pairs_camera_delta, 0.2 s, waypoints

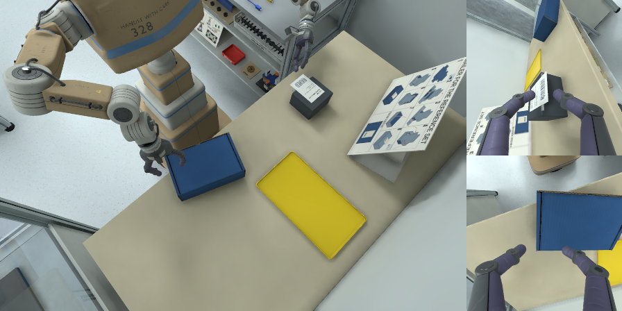R -203 40 947, 16 48 86, 92 -39 5, 60, tips 0 -39 146, 0 38 147. L 263 -352 1173, -18 98 -6, -31 0 95, 29, tips 0 23 146, 0 -23 147. Base. Camera 1860, -1 -37 -93

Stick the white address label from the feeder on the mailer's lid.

R: position x=+1 y=+1 z=+0 rotation rx=+0.1 ry=+0.0 rz=+0.0 grip=-1 thumb thumb_x=+0 thumb_y=+0 thumb_z=+0 index index_x=+0 index_y=+0 index_z=+0 | L: position x=-3 y=+35 z=+5 rotation rx=+0.0 ry=-0.1 rz=+0.0 grip=+1 thumb thumb_x=+0 thumb_y=+0 thumb_z=+0 index index_x=+0 index_y=+0 index_z=+0 | base forward=+0 left=+0 turn_left=+0.0
